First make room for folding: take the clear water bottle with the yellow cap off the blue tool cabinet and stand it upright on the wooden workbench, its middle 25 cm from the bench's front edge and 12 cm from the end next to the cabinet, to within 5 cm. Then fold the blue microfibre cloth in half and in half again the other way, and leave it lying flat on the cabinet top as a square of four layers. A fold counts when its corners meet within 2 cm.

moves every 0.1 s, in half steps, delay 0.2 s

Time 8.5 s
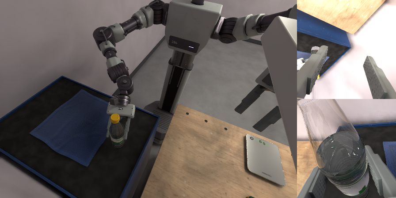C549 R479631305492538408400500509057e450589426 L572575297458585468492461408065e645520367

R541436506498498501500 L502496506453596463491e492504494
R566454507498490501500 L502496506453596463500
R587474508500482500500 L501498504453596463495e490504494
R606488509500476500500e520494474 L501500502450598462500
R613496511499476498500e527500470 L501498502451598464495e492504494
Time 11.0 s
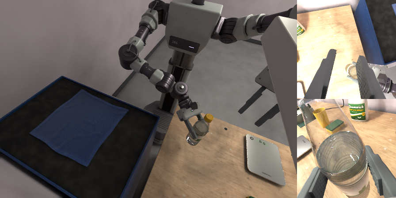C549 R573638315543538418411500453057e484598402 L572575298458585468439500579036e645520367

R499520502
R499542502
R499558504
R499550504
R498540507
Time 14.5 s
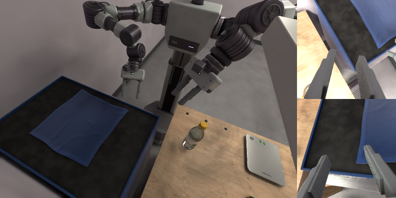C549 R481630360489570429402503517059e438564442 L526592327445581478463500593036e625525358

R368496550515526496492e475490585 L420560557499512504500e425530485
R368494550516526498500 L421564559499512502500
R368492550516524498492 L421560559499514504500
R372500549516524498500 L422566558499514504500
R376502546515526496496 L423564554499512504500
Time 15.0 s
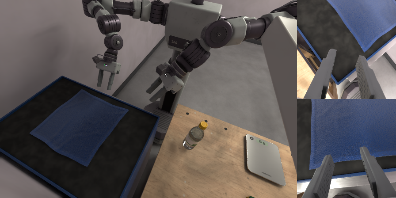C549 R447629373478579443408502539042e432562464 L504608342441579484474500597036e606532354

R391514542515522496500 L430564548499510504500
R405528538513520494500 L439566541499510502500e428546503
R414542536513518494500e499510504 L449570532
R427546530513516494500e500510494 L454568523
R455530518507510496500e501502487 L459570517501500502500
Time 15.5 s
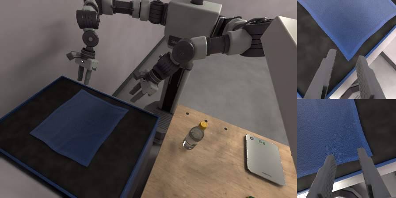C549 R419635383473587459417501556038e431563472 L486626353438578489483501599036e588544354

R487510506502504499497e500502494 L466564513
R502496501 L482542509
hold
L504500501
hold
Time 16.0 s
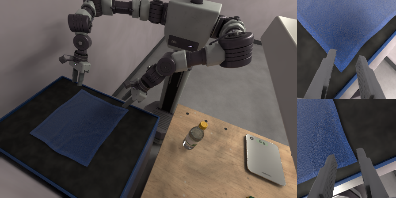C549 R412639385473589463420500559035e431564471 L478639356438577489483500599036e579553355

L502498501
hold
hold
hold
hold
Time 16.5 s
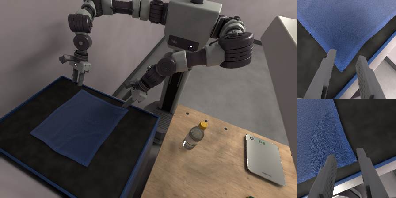C549 R412639385473589463419500559035e431564471 L478639356438577489483500599036e579554355

hold
R504496501 L506498498
R506496498 L508498498
hold
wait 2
R502520499 L492530502
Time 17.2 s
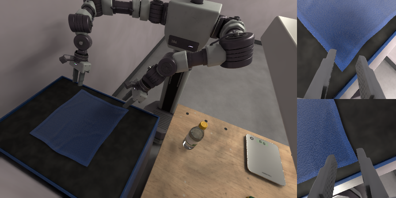C549 R413639385473589463419500559035e431564471 L479639356438577489483500599036e579554355

R499544498502502499500 L484560500
R499556496 L485570500
R499550496 L491554498
R502538499 L500534500
R505526503 L505520503
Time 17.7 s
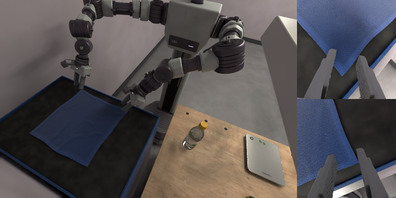C549 R412648384473589464420500560035e431568468 L476650356438578489483500599036e575563355

R505518503
R502514501
R502506499
hold
R502498501
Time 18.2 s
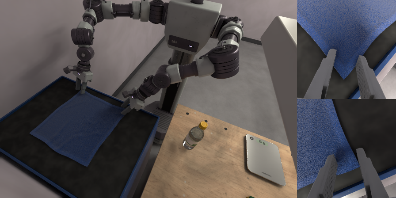C549 R412654384473589464420500560035e431570468 L476654356437577489483500599036e575566355

hold
hold
hold
R504502501 L502502501
R504506501 L502506501
L502506501
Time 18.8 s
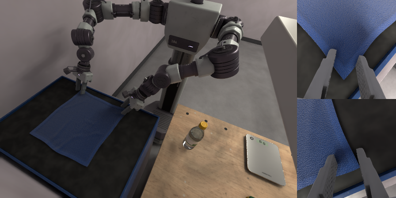C549 R412655384473589464420500560035e431570468 L476654356438577489483500599036e575566355

R502500501
hold
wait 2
R504502499500500500490 L501502502500498500490
R507504496500500500490 L497504503500498500490
R509504495500500500490 L495506503500500500490
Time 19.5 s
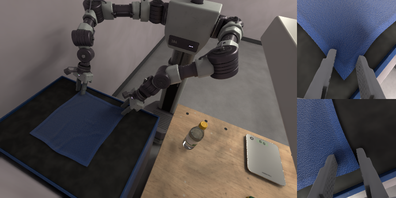C549 R412655384473589464420500560035e431571468 L476654356437577489483500599036e575566355

R507504496501500502490 L497506503500500500490
R507504496501500502490 L497506503500500500490
R507504496500500500490 L496504501500500500490
R506502498500500500493 L498502501500500500492
R504498499500500500495 L501500502500500500495
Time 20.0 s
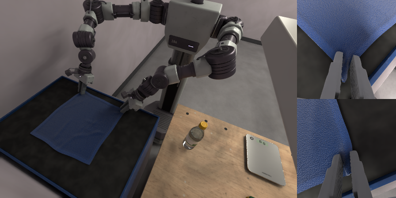C549 R414656382472589463420500560013e431571466 L474655356437577489482500598014e573567356

R502496501500500500495 L502496501
R502492501 L502492501
R502484501 L502484501
R502474501 L504476501500500500490
R504464501 L504466501
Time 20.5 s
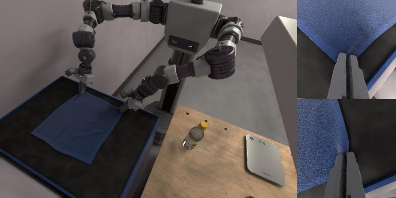C549 R414655382473589463420500560004e431571466 L474654356437577489482500598005e573567356

R504462501 L504462501
R502472501 L504472501
hold
hold
hold
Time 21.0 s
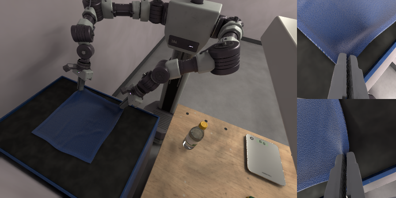C549 R414649382473589463420500560004e431568467 L474648356437577489482500598004e574562356

hold
hold
R501452504492502508500 L505454503499500504500
R499410504483504515500 L505412505498500509500
R498384509478504518500e498468546 L506386507497500511500e526434497
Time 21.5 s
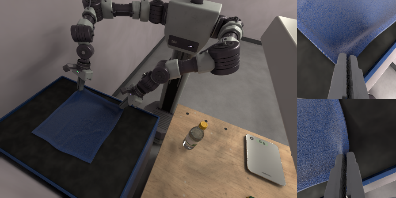C549 R414647382471588462420500560004e431568468 L474646356437577489482500598004e575561356

R501384512476504519500 L509388512497500511500e527434501
R501386512478504518500 L508390512499500513500e528438503
R502392516479504516500 L510394514499500511500e528442505
R507394519481500515500 L512396520498500509500
R511394526485496512500 L517396526
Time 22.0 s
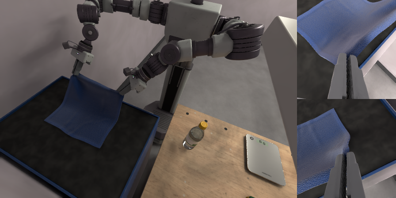C549 R414618385458573447422500563004e431561481 L475618359429569487482500598004e583544356

R517392533487494512500 L520396534499500504500
R520394536487494512500 L523398537499500504500
R520396536485494512500 L523400537499500504500
R519402532486494510500 L521404534499500504500e523438525
R512424522490498509500 L515426519499500504500
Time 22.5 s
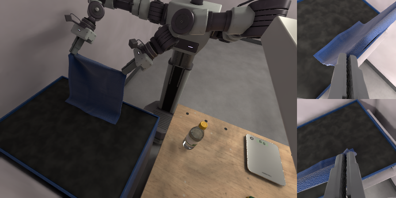C549 R417592392453560436419500559004e432558493 L479592367426566487482500598004e590528360

R505456503 L507456502
R491500475504506499500 L493498473499500504500
R479530452509508495500e495482443 L482528449499500504500
R470542436512508492500e497474435 L475542432499500504500
R469534432511508493500e499474434 L472534427499498504500
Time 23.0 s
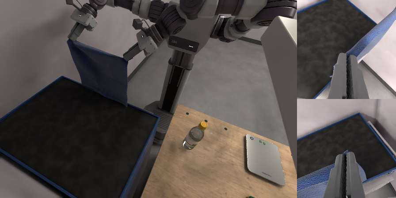C549 R417584391451558435420500560004e432555490 L478584365423563486483500598004e592525361

R470528434509506494500e500482432 L473528429499498504500
R471532437507504494500e502492429 L474530433499500504500
R471540437507502496500 L475540432499500504500
R472552435507502496500 L475552430499498504500
R475566438507500496500 L480564433497496505500
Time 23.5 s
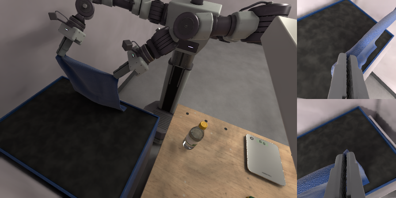C549 R409593373453566442423500563004e432551473 L470593348421560486482499598004e588536356

R479576444509500494500 L483574438497494503500
R482580449509502494500 L485580444499494502500
R483580451509504494500 L485580446499492504500
R483580451511504493500 L487578443498492507500
R483578451512506492500 L487576443498492507500
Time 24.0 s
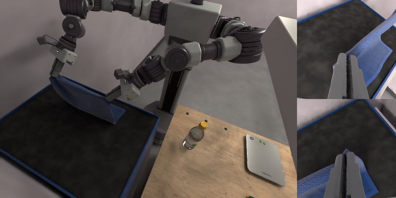C549 R403612358456573447423500564004e434556457 L464610332420558483478499598004e582552354

R485576452512506491500 L489574445497494505500
R488570464510506491500 L492568456497494503500
R504550507510500491500 L507550502498498494500
R518526553511494493500 L522528550502504485500e489486505
R529514583511494493500 L531514579504508478500
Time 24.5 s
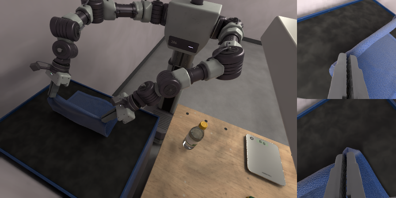C549 R399628348460580456426500567004e439561441 L461627321419555479474499597004e577565354

R532516587509494494500 L535518584504508476500
R529526577509496494500 L535528576504508476500
R525532562509498494500 L529534561504506478500
R516524537 L520526534504504484500
R509512516
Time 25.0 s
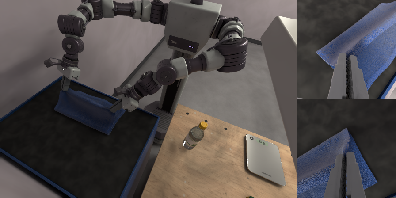C549 R406634367467586460423500563004e433563456 L468633341430570486481500598004e576558355

hold
hold
L506500500
hold
hold
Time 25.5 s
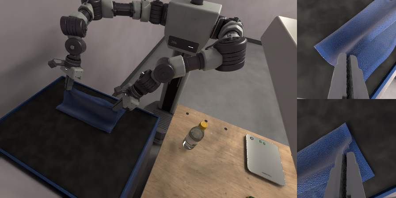C549 R407635369468586461423500563004e433563457 L468634343432572487482500598004e576558356

hold
R503520520 L512522513
R504540538 L518542528
R504552546 L520554534499500502500
R503552543 L517554526
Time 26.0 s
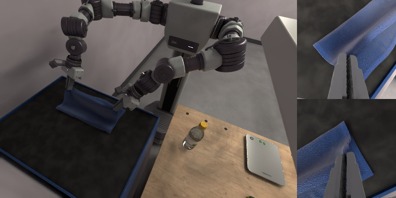C549 R408639372468586461423500563004e432565460 L469638345432572488482500598004e576560355

R503556532 L517560518
R500556525 L515560510
R499548519 L514550507
R498534515 L511536503
R497522511 L513526501
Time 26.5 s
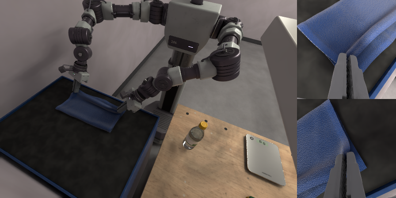C549 R409651378469586461422501563005e431570465 L471650350431571488482499598004e577568354

R497516511502502501510 L512518497499498498510
R495508512502502501508 L513510494499498498509
R493502512501500502519 L515504496499500498518
R494496510 L511498501
R494494510500500500500 L509496502
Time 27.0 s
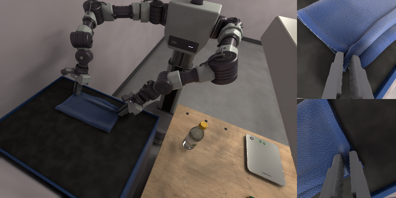C549 R408655380468586461423500564013e431572467 L473654350431572487482500598014e577572354

R498494507 L506494500
R501490504 L504490501
R505472503e499484496 L506472500
R507448502500500500518 L509452502500500500518e502462499
R510430499 L516432506
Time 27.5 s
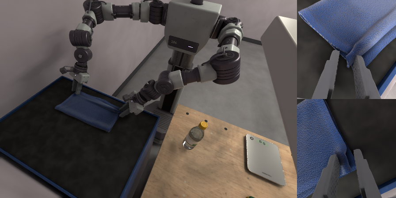C549 R407653382468587461423500564026e431571468 L474652350432572488482500598026e579570354

R513428494 L520430513
R511450495 L517452510
hold
L502498499
hold
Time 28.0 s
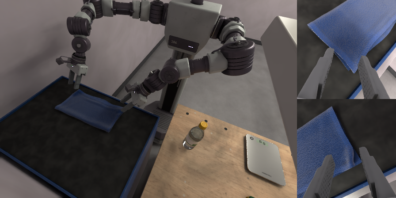C549 R409640381468586461423500564044e431565468 L477639352432572487482500598044e582560353

hold
hold
hold
R504496501
hold
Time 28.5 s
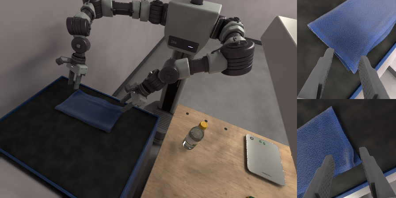C549 R408640381468587461423500564044e431565468 L477640352432572488482500598044e582559353

L502500501
hold
hold
hold
L503498503
hold
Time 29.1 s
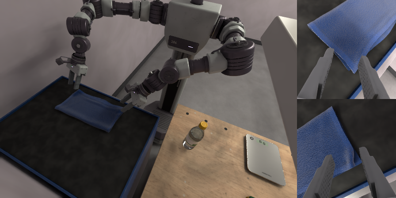C549 R408640381468587461423500564044e431565468 L477640352432572488482500598044e582560353

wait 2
R519496478499484502500 L500500506499510496500
R534494458499468502500 L497500511498520492503
R543492445498460501500 L495500512499526488500
R543492445496462501500 L497500511499526488504
R543492445496460501500 L495500514499528488500
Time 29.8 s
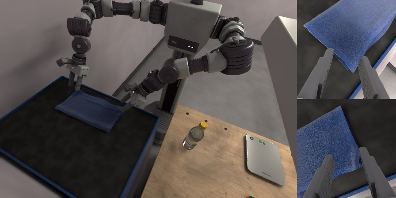C549 R411640377472586458417500555044e431565467 L476640353433574492489501599045e581559353

R544494447496460501500 L495500514499528488500
R544492447496460501500 L497500513499526488500
R544494449496460501500 L497500513499526490503
R545494451496460501500 L497500513497526490500
R545496453496460501497 L499500511497528488500
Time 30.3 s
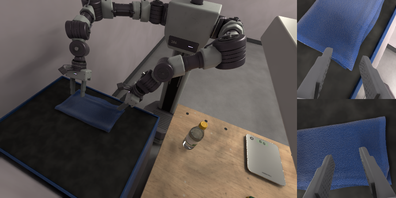C549 R421639362488585448403500523044e432566460 L474641356441581506512502599049e574556357

R546496455496462501500 L497500513499528488500
R546498456496462501500 L497500513499524490500
R552498455494462500500 L500500508498516494500
R554500454493462496500
R560500453490462494500
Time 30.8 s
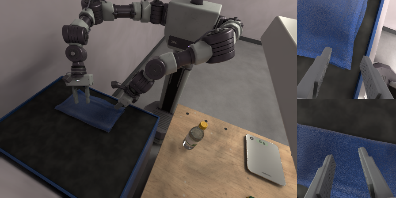C549 R433638349508583445401500485041e435566448 L473641359453586518537501593052e565555363

R560500455490462494500
R561504457490462494500
R560506461490462494500
R560506463488462495500
R560504463488462495500
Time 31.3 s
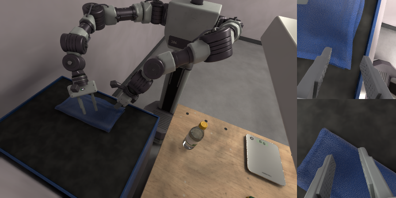C549 R448639337531578445412502453041e441569435 L473641359453586519538501592052e565554363

R561504465490464494500
R558506468493466496500
R540502479493476498500
hold
hold
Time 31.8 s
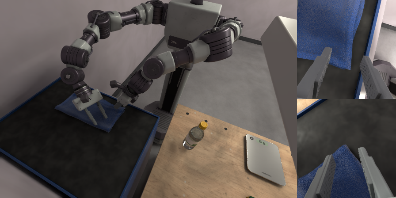C549 R462641327551571452431500427041e452572420 L473641359453586519538501592052e565554363

hold
hold
hold
hold
R507500502 L506498498
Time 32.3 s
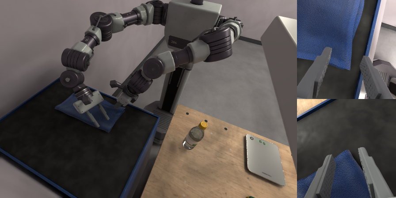C549 R462641327552571452433500426041e452572420 L473641359453587518538501592052e565554363

L506498498
hold
hold
hold
R511526501 L499528504498500501500
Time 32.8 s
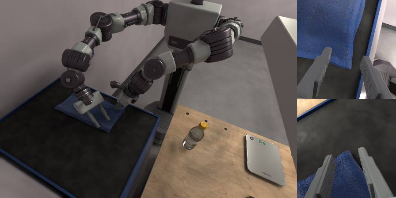C549 R462642327552571452433500426041e452572420 L473641358453586519538501592052e565554362

R516552500 L496554507496500501500
R516560500502500499500 L496564509496500501500
R510544499 L497548505
R507530504 L503532503
R505516505 L505516503
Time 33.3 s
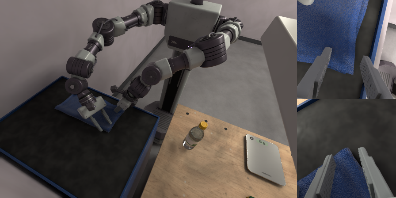C549 R464652326552571453433501426041e455578418 L472652359453587517538503592052e562562363

R505506505 L505506503
R505506505500500500491 L505504503500500500491
R507506504 L502506499
R508506506501500502490 L499506498499500498480
R508506506501502502490 L499506498
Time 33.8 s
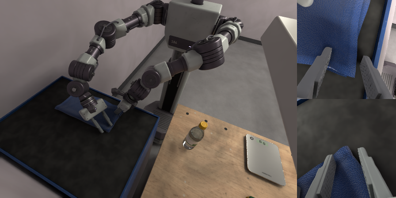C549 R465654326553570453433501426035e455580418 L472654359452586516538504592047e562564363

R506504507501502502490 L501506502502500499490
R508504506501500502490 L501506502502500499490
R507504504501500502490 L501506502502500499490
R507504504501500502491 L500506500502500499490
R505504503498502501493 L501506502502500499490
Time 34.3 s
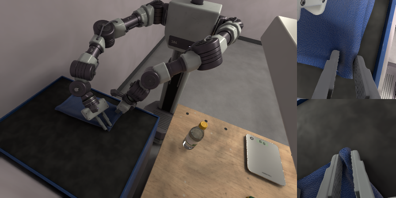C549 R467654328553571453433501426014e454580419 L471655358452587515538504593021e561565364

R505504503498502501495 L501506502501502498491
R507506504501502502495 L501506504501502498493
R505504503501500502500 L502504506502500499495
L503502505502500499495
R504500501 L504498507
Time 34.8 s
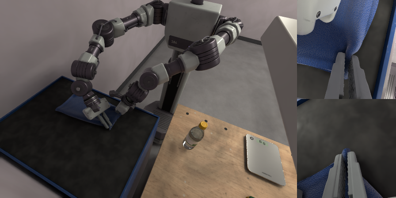C549 R468654328552571453433500426007e452580421 L470656356452587515538504593008e560566365

R504496501 L504494507
R506486498 L506484507
R508472498 L509472504
R514454496 L515458502
R517446495 L519450501
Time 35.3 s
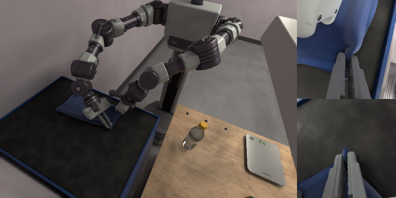C549 R468653328553571453433501426007e452579421 L470654356453587515538504593007e560565365

R514460496 L515462502
hold
hold
hold
hold
